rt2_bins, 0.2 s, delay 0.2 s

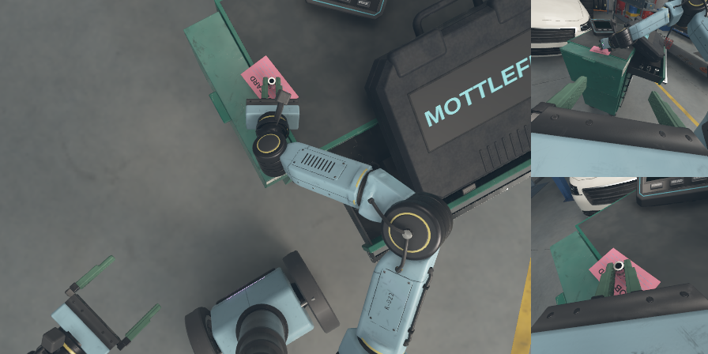R 623 -395 1036, 74 -43 -52, -50 -86 0, 17. L 388 41 1192, 24 -90 -35, -97 -23 -7, 110. Camera 384 -237 1951, 7 -4 -100, -51 -86 0

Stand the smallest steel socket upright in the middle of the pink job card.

0 128 128 125 128 128 128 255 128 128 128 128 128 128 0
